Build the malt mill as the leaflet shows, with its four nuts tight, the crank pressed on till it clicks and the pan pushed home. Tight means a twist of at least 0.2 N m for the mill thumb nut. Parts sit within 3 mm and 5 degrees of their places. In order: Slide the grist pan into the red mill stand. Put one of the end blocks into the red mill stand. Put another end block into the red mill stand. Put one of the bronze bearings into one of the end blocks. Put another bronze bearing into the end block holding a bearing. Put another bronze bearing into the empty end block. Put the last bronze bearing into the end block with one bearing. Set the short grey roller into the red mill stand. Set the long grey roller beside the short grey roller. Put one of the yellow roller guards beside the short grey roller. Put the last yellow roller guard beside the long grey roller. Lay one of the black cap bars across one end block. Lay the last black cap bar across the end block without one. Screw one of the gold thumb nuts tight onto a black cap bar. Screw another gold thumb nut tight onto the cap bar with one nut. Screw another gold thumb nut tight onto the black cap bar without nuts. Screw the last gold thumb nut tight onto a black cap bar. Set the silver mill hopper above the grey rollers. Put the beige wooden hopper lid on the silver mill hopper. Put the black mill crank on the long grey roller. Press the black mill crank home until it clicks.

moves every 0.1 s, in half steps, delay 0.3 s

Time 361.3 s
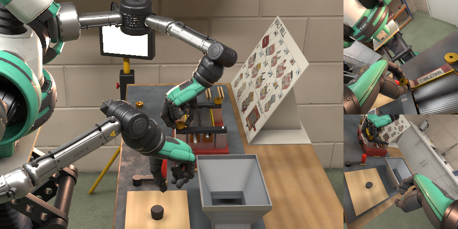C529 R498666476500600500580500560018t515531624i523563625m506564625r490540566l479539560e413632411 L505678561501600498599500512022t516474624i524437625m506436625r490457556l478458551e473625619

L500500502502476500500r500503504l500501503e493494516
L500500500500450500500t500499500i500499500r500502504l500500502
L500500502500416500500l500500502
L498500502500390502500e452502585
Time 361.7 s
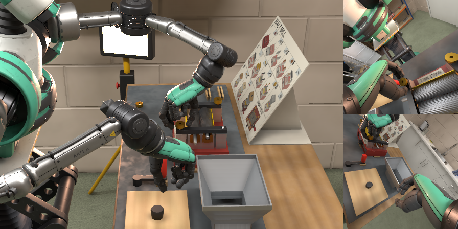C529 R498666476500600500580500560018t515531624i523563625m506564625r490540566l479539560e413632411 L505679561500600498599500513031t515477624i524431625m506430625r490459560l478461555e473625620

L498500502498376502500r500500502l501500502
L500498502498374502500r500499502e429488593
L498498502498374502500
L500498500498378500500l500500501
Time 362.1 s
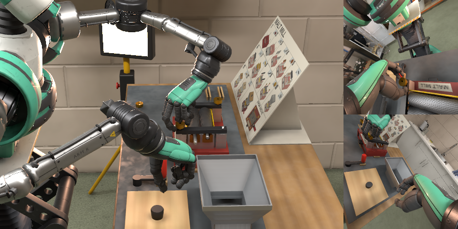C529 R498666476500600500580500560018t515531624i523563625m506564625r490540566l479539560e413632411 L505679561501600499579500561031t515476624i524430625m506430625r490461564l478461558e468625631

L498496498498392500500e440464550
L498496498498406500500
L498498500498414500500e469458520
L498500500498418500500
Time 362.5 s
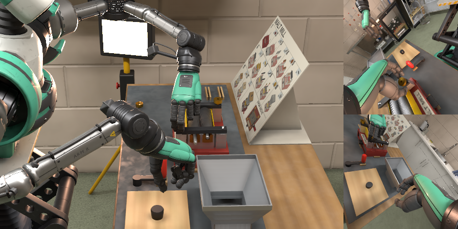C529 R498666476500600500580500560018t515531624i523563625m506564625r490540566l479539560e413632411 L505679561501600500503500600031t515476624i524430625m506430625r490460566l479461559e455622648

L498500500500420500500e491502507
L500498498500418500500e506536500
L500500500500406502500e523550488
L500500500500390502500
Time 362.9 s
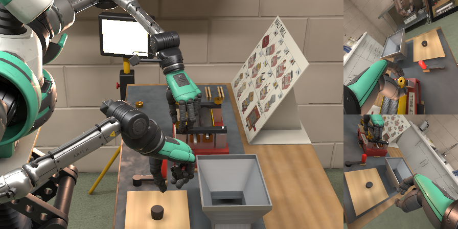C529 R498666476500600500580500560018t515531624i523563625m506564625r490540566l479539560e413632411 L505679561500600499443501582031t515476624i524430625m506430625r490460566l479461560e449614652

L502498500500380500500
L502498498502376500500t500499500i500501500m500502500
L502500498502374502500t500496500i500504500m500505500e585506404
L500500498502376504500t500496500m500505500e577490395
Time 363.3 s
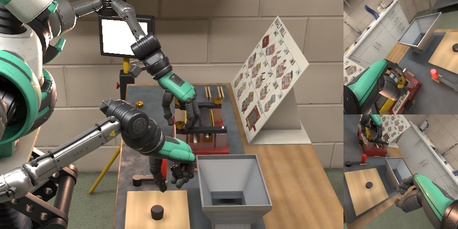C529 R498666476500600500580500560018t515531624i523563625m506564625r490540566l479539560e413632411 L505679561500600498405500531031t515476624i524430625m506430625r490460566l479461560e452621650

L498500500504394502500t500496500i500504500m500505500e559464404
L498498502504418502500t500496500i500504500m500505500e537458426
L498496502504452502500i500504500m500503500
L498498500502480502500t500501500i500504500m500500499
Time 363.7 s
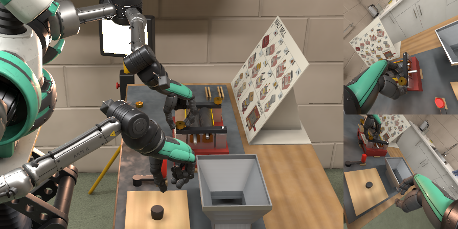C529 R498666476500600500580500560018t515531624i523563625m506564625r490540566l479539560e413632411 L505679561501600496415499447024t515473624i524433625m506434625r490460566l479461560e467622632

Lt501494498i499502499m500504498r500500499
L498500500500502502500t502485496i499505498m500509497r500500497l500500498
L498500500500520502500t502483495i499506498m500509497l501500497
L498500500500544500500t501485496r500500497
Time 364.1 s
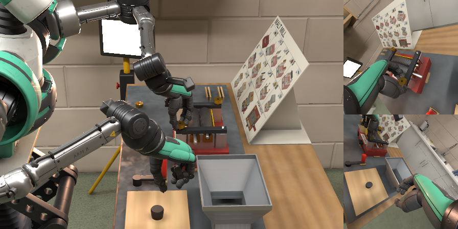C529 R498666476500600500580500560018t515531624i523563625m506564625r490540566l479539560e413632411 L505679561501600498442499418021t515472625i524437626m506436626r490460566l479461560e472617622

L498500502500578498500i499507498m499509497r500500497l501499497e466480558
L500500502500606498500t500485496r500500497
L498500500500622498500t500482494i499509497m499510496r500500497l500500498
L498500500500624498500t500480493m500511495r500500497l500500498e421502597
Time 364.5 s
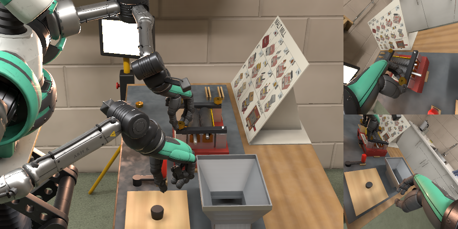C529 R498666476500600500580500560018t515531624i523563625m506564625r490540566l479539560e413632411 L505679561500600498431499427018t516470624i524437625m507437625r490460563l479461557e471616625

L498500500498620498500t501479493i498510497l500500498
L498500500498612498500r500499497l500499498
L498500500498602498500l500499498e449504543
L498500500498592500500
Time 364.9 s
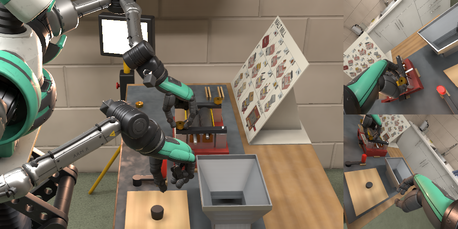C529 R498666476500600500580500560018t515531624i523563625m506564625r490540566l479539560e413632411 L505679561500600499400500499017t516469624i524437625m506437625r490460560l479460554e459614643

L498498498498586500500t500480493r499499499l500499499
L498498498498584498500
L500498498498584498500
L500498498498584498500t502480493m499512495r500498499
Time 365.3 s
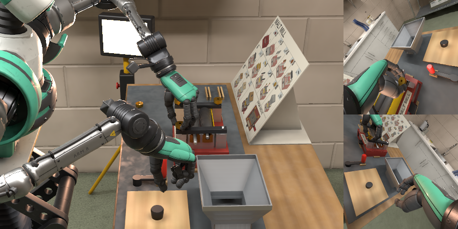C529 R498666476500600500580500560018t515531624i523563625m506564625r490540566l479539560e413632411 L505679561501600500425501566017t515469624i523437625m506437625r491459557l479459552e449615652

L500498498498590500500
L500500498500602498500
L500500498500616498500
L498498498500622498500e571516425
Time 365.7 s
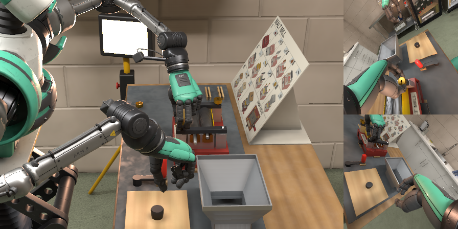C529 R498666476500600500580500560018t515531624i523563625m506564625r490540566l479539560e413632411 L505679561501600499474501597017t514469624i523438625m506437625r490458556l478459551e451619651

L498498498500626500500
L498498498502626498500e567500402
L498498498502618498500t500487496i499505498m500506497
L498498498502594498500t500498500i500501500m500501500
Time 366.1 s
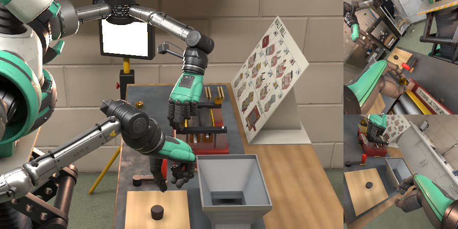C529 R498666476500600500580500560018t515531624i523563625m506564625r490540566l479539560e413632411 L505679561501600498549501587017t515470624i523438625m505438625r490457556l478458551e462625640

L498498498502564500500t499500500i500499500m500499500e524492449
L498498500504534500500t499500500i500498500m500498500
L500500500504512498500t499500499i500498500m500497500
Lt499501499i500497500m500496500
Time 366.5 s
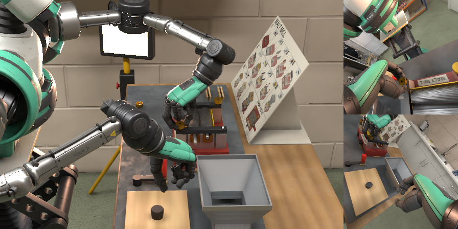C529 R498666476500600500580500560018t515531624i523563625m506564625r490540566l479539560e413631411 L505679561501600497597500526018t516472624i523438625m505438625r490457556l478458551e472625623

Lt499503499i500495500m500494500r500502502l500501501
Lt499503500m501495500r500501504l500501503
Li500497500r500502507
L500498500500484500500l501501505
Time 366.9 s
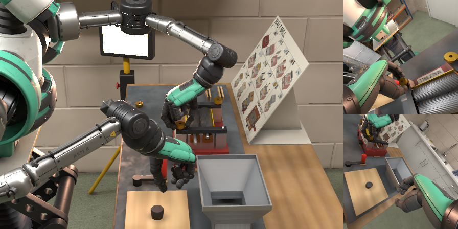C529 R498666476500600500580500560018t515531624i523563625m506564625r490540566l479539560e413632411 L505679561501600498599500511024t516474624i523435625m505435625r490457556l478458551e473624619

L500498500500460500500r500500504
L498498502500428502500t500499500r500500502l500500503
L498500502500400502500r500500502l500500502e459502577
L500500504498382502500
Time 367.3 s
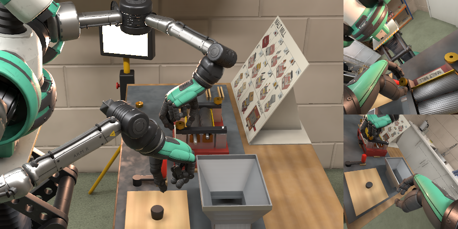C529 R498666476500600500580500560018t515531624i523563625m506564625r490540566l479539560e413632411 L505679560501600498599499515031t515477624i523431625m506430625r490459562l478460555e473624620

L500498502498374502500r500500502e431492596
L500498502498374502500r500501501l500500501
L498498500498374500500e427476575
L498498500498384500500
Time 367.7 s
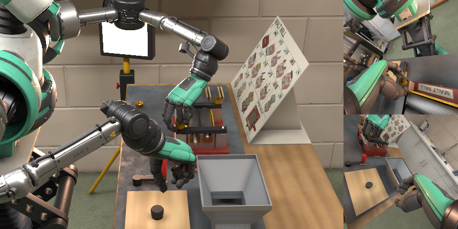C529 R498666476500600500580500560018t515531624i523563625m506564625r490540566l479539560e413632411 L505679561501600499570500571031t515476624i523431625m506430625r490459565l478460558e466625634

L498496500496402500500l501501501e454460535
L500498500498414500500
L500498500498418500500
L498500498500418502500e489490507
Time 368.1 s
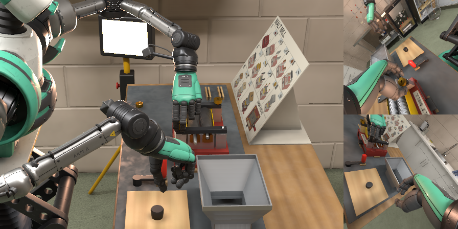C529 R498666476500600500580500560018t515531624i523563625m506564625r490540566l479539560e413632411 L505679561501600500491500600030t515476624i523431625m506430625r490460566l478460559e453621649

L498500498500420502500e500522504
L498500498500412500500e517548491
L500500500500396500500
L502498500500382500500
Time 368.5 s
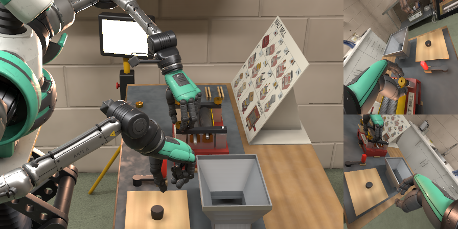C529 R498666476500600500580500560018t515531624i523563625m506564625r490540566l479539560e413632411 L505679561500600499437501578030t515476624i523431625m506430625r490460566l479461560e448615652

L504498500502376502500
L502500498502376502500t500496500i500503500m500505500
L500500498504374502500e581506399
L498500500504386502500t500496500i500503500m500505500e565476402
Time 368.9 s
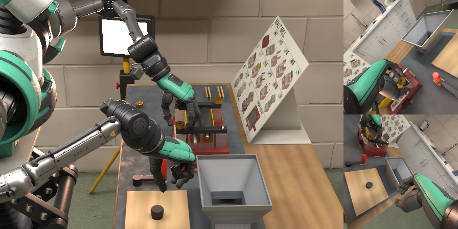C529 R498666476500600500580500560018t515531624i523563625m506564625r490540566l479539560e413632411 L505679561500600498402501518030t515476624i523431625m506430625r490460566l479461560e454621648

L498498500504408502500t500496500i500503500m500505500e546454417
L498496502504438502500t500496500i500503500m500500499
L498498502502470502500t500501500i500503500e512488473
Lt501497499i501500500m500503499
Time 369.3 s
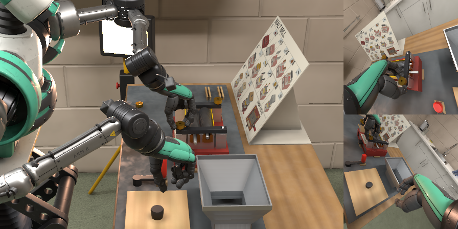C529 R498666476500600500580500560018t515531624i523563625m506564625r490540566l479539560e413632411 L505679561501600497422499438023t515472624i523434625m506434625r490460566l479461560e469621629

Lt501489497i499504499m500507499r500499498l500499498
L498500500502510502500t502486496m500508498r500500497l501500497
L500500500502534500500t501485496i499506498r500500497l501500497
L500500500500564500500t501485496m499508497r500500497l501500497
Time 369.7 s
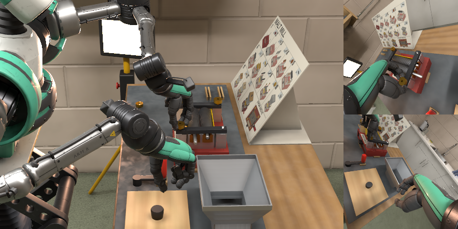C529 R498666476500600500580500560018t515531624i523563625m506564625r490540566l479539560e413632411 L505679561501600498442499419021t515472624i524436625m506435625r490460566l479461560e472617623

L500500500498596500500t501484495i499507498r500500497e455484575
L500500500498616498500r500500497l500500498
L498500500500624498500t501484495i499508498m500508497r500500497l500500498e425498595
L498500500500622498500t501482494i499509497m500509496l500500498
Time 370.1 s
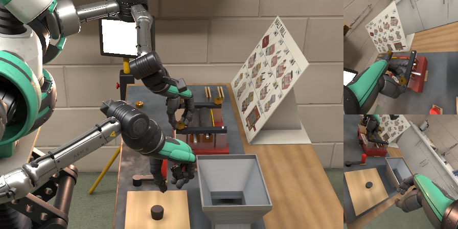C529 R498666476500600500580500560018t515531624i523563625m506564625r490540566l479539560e413632411 L505679561500600499425500434018t515470624i523436625m506438625r490460562l479461556e470616627

L498500498498614498500t501480493i499511497m500510496r500499497l500499498e427506571
L498500498498606498500l500499498
L498500498498596498500
L498500498498588498500r499499499l500499499
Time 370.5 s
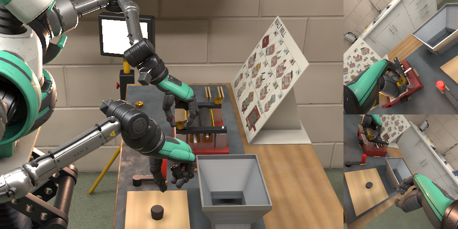C529 R498666476500600500580500560018t515531624i523563625m506564625r490540566l479539560e413632411 L505679561500600500401500512017t515469624i523436625m505438625r491460559l479461554e457615645

L498500498498584500500
L498500496498584500500
L498498496498584498500r500498499l500499499
L498500498500586498500
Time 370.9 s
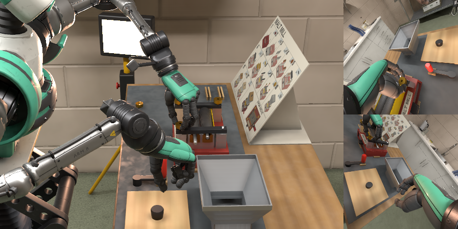C529 R498666476500600500580500560018t515531624i523563625m506564625r490540566l479539560e413632411 L505679561501600499431501572017t514469624i523436625m505438625r490459557l479459552e448616653

L498500498500598498500
L496500498500612500500
L496500498500620500500e569518431
L496500498502624498500
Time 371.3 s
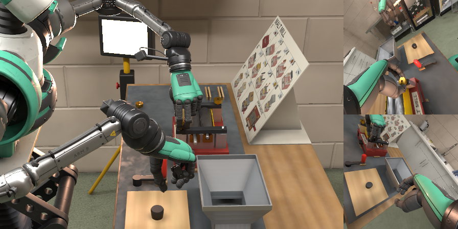C529 R498666476500600500580500560018t515531624i523563625m506564625r490540566l479539560e413632411 L505679561501600499483501599016t514469624i523437625m505438625r490457556l478458551e452621651

L496500498502626498500e569502406
L496500498502624498500t502483495i499507498m500508497
L496498500502604500500t500493498i500502499m500503499
L496498500502578500500t499500500i500499500m500499500e528492440
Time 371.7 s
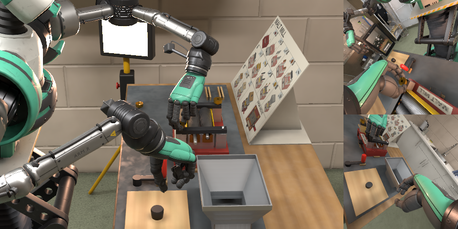C529 R498666476500600500580500560018t515531624i523563625m506564625r490540566l479539560e413632411 L506679561502600498560501580016t514470624i523437625m505439625r490457556l478458551e464625637

L498498502504546498500t499500500i500498500m500498500
L498498502t499500499i500498500m500497500
Lt499501499i500497500m500496500
Lt500503499i500495500m500494500r500501501l500500501
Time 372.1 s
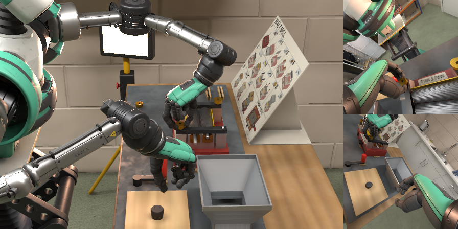C529 R498666476500600500580500560018t515531624i523563625m506564625r490540566l479539560e413632411 L505679560500600497598500520018t515472624i524437625m505439625r490457556l478458551e473625621

L500500500500500500500t500503500m500494500r500502504l500502504
L500500500500490500500m501496501l500501503
L500500502500466500500t501501501r500501506l500501504
L500500502500434500500r500501505l500500503
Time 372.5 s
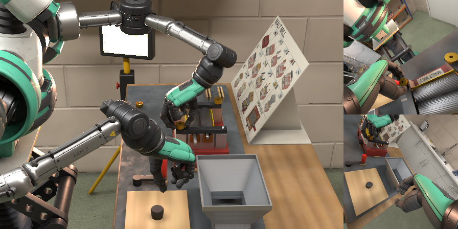C529 R498666476500600500580500560018t515531624i523563625m506564625r490540566l479539560e413631411 L505679561501600498599499512025t514474624i523433625m505435625r490457556l478458551e473624619

L500500502500404502500r500501504l500500503e463502572
L498498502500384502500r500500502
L498498502498376502500r500500502l501501503e433494596
L498498502498374502500
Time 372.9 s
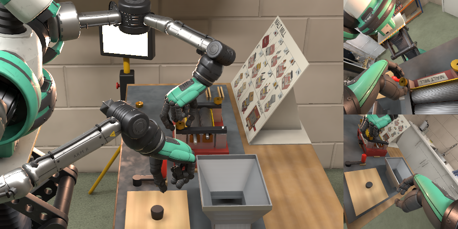C529 R498666476500600500580500560018t515531624i523563625m506564625r490540566l479539560e413632411 L505679561501600499594499534031t515476624i523431625m506430625r490459563l478460556e471625624

L500498502498374502500l501500501e426480579
L500498500498382500500l501501501
L498498498496398500500e447460542
L498496498496410500500
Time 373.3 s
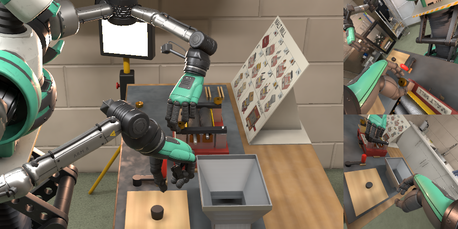C529 R498666476500600500580500560018t515531624i523563625m506564625r490540566l479539560e413632411 L505679561501600500537500593031t515476625i523431625m506430626r490460565l478460559e460624642

L498498500498416500500
L498500500500420500500e487488507
L498500498500420500500e500520502
L500500498500414502500e512546495
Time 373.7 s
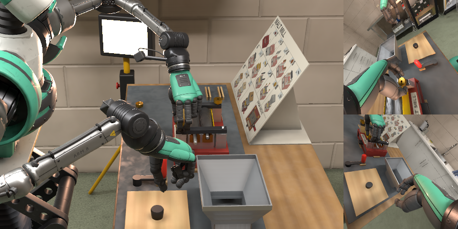C529 R498666476500600500580500560018t515531624i523563625m506564625r490540566l479539560e413632411 L505679561500600499464501593031t515476625i523430625m506430626r490460566l479461560e450617652

L500500500500400502500
L502498500502386500500
L502500500502378500500
L502500498502374502500t500495500i500502501m500504500
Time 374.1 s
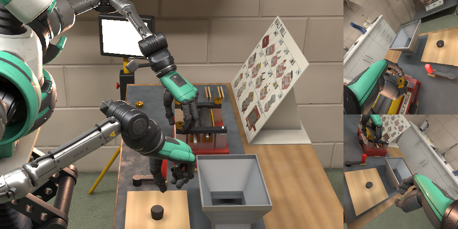C529 R498666476500600500580500560018t515531624i523563625m506564625r490540566l479539560e413632411 L505679561500600498419501558031t515476625i523430625m506430626r490460566l479461560e449620653

L502498500502374502500t500494500i500503501m500505500e581510401
L498500500504382502500i500504500m500506500e571484399
L498498500504404502500t500495500i500506500m500506500e550458415
L498496500504432502500t500495500i500506500m500501500e530462438
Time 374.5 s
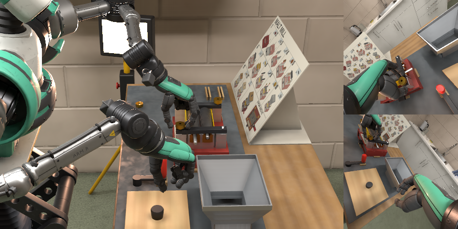C529 R498666476500600500580500560018t515531624i523563625m506564625r490540566l479539560e413631411 L505679561500600497402500479029t515475625i523431625m506431626r490460566l479461560e461623641

L498496500502464502500t500498499i500501499m500502499
Lt502489496i499504498m500506497r500500499l500499498
Lt503484494i498508497m499509496r500500497l500500497
L500498500502508500500
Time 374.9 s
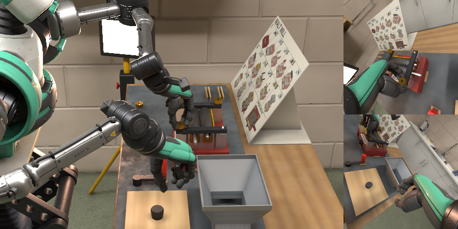C529 R498666476500600500580500560018t515531624i523563625m506564625r490540566l479539560e413632411 L505679561501600498438499422020t515471625i524435626m506436626r490460566l479461560e471618624

L500498500502530500500t502485495i499509497r500500497l501500497
L500498502500558500500t502484495r500500497
L500498502498590498500r500500497l501499498e457482571
L500498500498612498500t502483494i499510497m500507497r500500497l500500498
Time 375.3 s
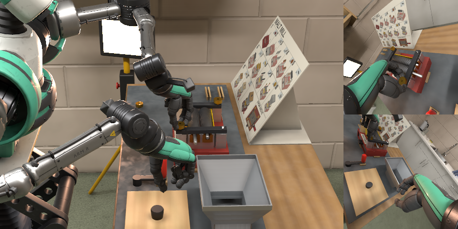C529 R498666476500600500580500560018t515531624i523563625m506564625r490540566l479539560e413632411 L505679561501600498441499419017t515469624i523435625m506438625r490460563l479461557e472618623

L498498500500622498500t502480493i498510497m500508497l500500498e427492593
L498498498500622498500t502479493i498511497m500509497r500499497l500500498
L498498498498616498500i498512497l500499498
L498498498498608498500m500510496e438502554
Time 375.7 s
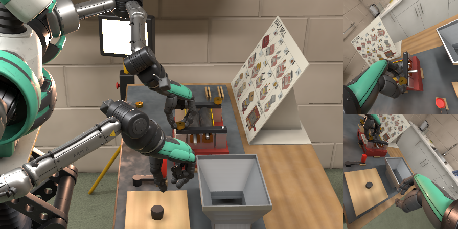C529 R498666476500600500580500560018t515531624i523563625m506564625r490540566l479539560e413631411 L505679561500600498407500464017t515469624i524436625m506438625r490460560l479460554e465615635

L496498498498598498500r499499499l500499499
L498498498498590498500
L498498498498586498500
L498498498498584500500t504480493i498512496r500499499l500499499
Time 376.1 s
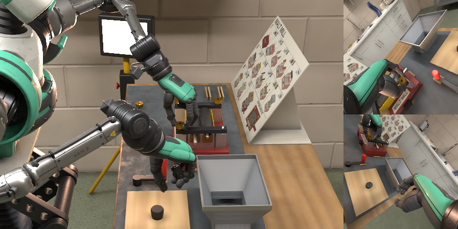C529 R498666476500600500580500560018t515531624i523563625m506564625r490540566l479539560e413632411 L505679561500600499410500544016t514468624i524435626m506438625r491459557l479460552e451616650

L498498496500584500500e517530493
L496498496500584498500e527552482
L496498498500598498500
L496498498500614500500
